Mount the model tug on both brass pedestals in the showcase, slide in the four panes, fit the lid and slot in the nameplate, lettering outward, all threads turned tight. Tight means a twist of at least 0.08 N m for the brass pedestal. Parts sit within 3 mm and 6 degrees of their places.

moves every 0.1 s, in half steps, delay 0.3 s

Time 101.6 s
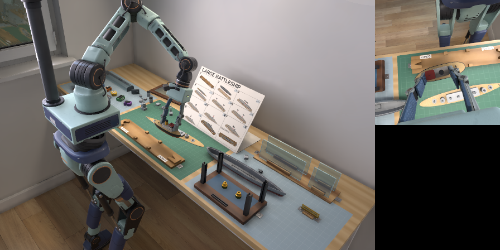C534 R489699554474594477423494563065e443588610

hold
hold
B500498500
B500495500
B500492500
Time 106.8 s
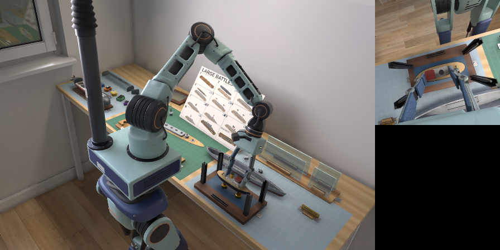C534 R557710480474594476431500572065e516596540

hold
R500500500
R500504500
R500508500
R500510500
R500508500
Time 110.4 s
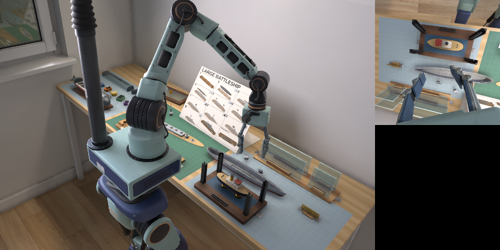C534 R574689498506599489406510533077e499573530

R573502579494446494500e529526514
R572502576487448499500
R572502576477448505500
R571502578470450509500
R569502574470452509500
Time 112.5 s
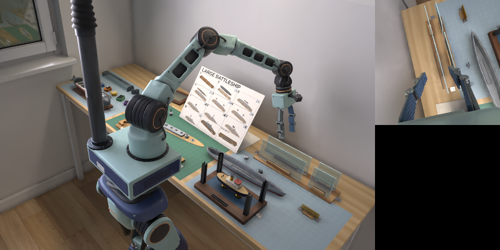C534 R619694536523595479427503432063e520599539

R518538480
R517534482
R510520490
R502508496
R499500502
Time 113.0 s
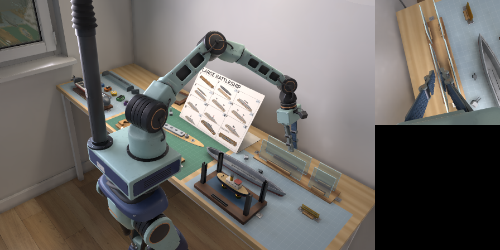C534 R624705526525595482427506432018e527601536

hold
R500500500500500500482
hold
hold
hold
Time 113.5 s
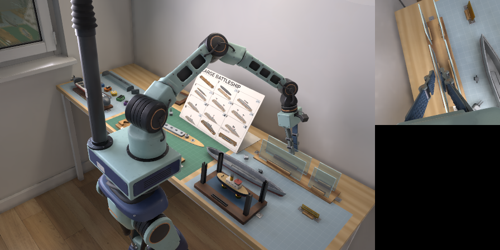C534 R625707526525595482427506432018e528603535

hold
hold
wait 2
R500480500
R500460500e488484500
R498442499
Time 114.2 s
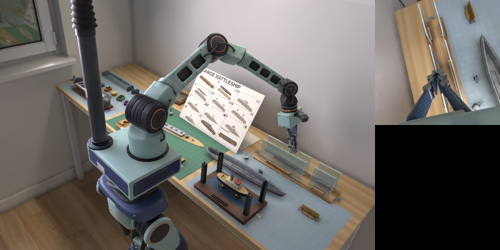C534 R625707525525595482427506432002e528603535

R499432497
R497420496
R492414493
R473414483499500502500
R452420467
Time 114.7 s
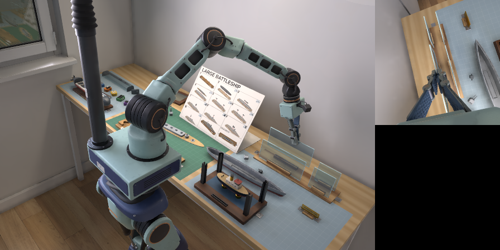C534 R625693525525595482427506432002e526597534

R435436453496500503500
R427452446
R420468442e435444482
R415480439496500503500e435448478
R415492439e439452473
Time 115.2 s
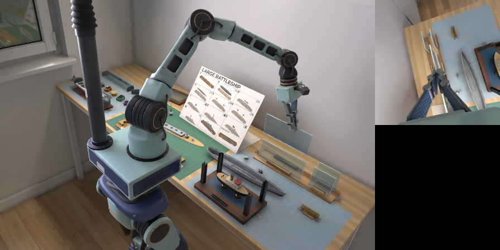C534 R613673517525595481427505431002e514581530

R418498438496502503500
R416500437
R415500439498500504500
R415504439498500504500
R419508439496500503500
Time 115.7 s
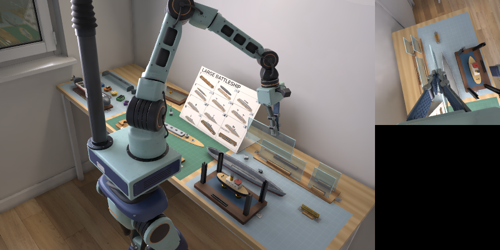C534 R593670503524595480427504431002e496566522

R431518451496500503500
R450524463
R474516481
R492504493
R500500500
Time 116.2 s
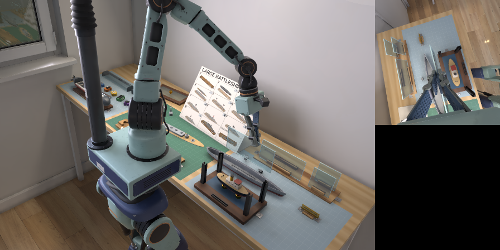C534 R569673486522595478427501431002e482557510

hold
hold
hold
hold
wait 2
R499514497501500503500
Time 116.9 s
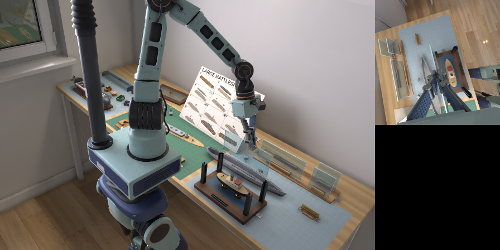C534 R567674485522595478427501431002e481556509

R498526495
R501530494
R499524497
R498514499
hold
hold
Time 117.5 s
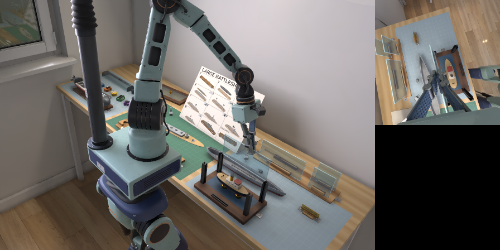C534 R567680484521595478427500431002e485557511

hold
R500526500
R500554500
R500572500
R500578500502500501500
R498572499
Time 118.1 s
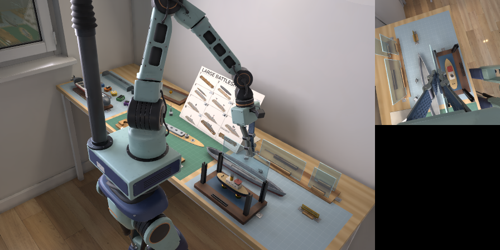C534 R567683484521595478427500431002e488558512

R498560499
R498542499
R498524499
R498512499
hold
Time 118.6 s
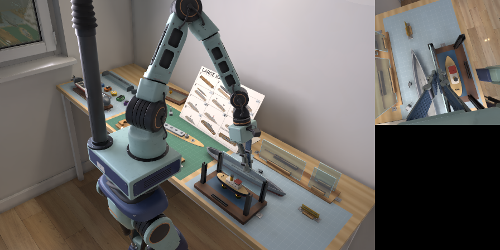C534 R567702484521595478427500432003e503565517

hold
R502500501500500500500
hold
hold
hold
hold
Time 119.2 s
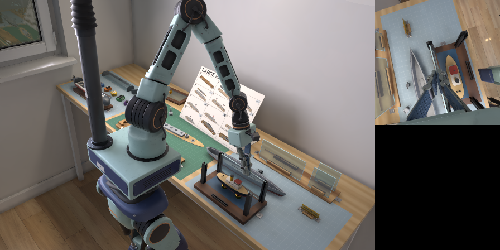C534 R567705484521595478427501431002e505566517

hold
hold
hold
R500500500500500500512
hold
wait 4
